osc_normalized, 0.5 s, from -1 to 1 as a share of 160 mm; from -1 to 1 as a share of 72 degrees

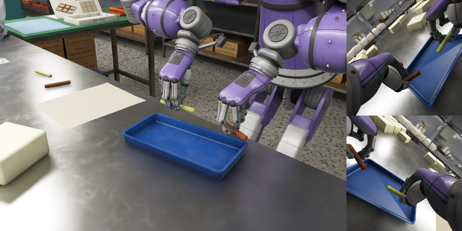R 410 -71 103, 1 0 -100, 99 17 1, 9, tips 14 34 125, 24 57 125, 6 58 125, -10 43 56. L 410 109 103, 1 0 -100, -97 26 -1, 10, tips 16 -32 124, 24 -58 125, 7 -58 125, -10 -43 56. Base. Camera 960 480 466, -62 -64 -46, -72 70 0

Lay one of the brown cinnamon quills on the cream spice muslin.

[0.000, 0.000, 0.000, 0.000, 0.000, 0.000, 1.00, 0.000, 0.000, 0.000, 0.000, 0.000, 0.000, 0.000, 0.000, 0.000, 0.000, 0.000, 0.000, 0.000, 0.000, 0.000, 0.000, 0.000, 0.000, 1.00, 0.000, 0.000, 0.000, 0.000, 0.000, 0.000, 0.000, 0.000, 0.000, 0.000, 0.000, 0.000, 0.013, -0.454, -0.001]
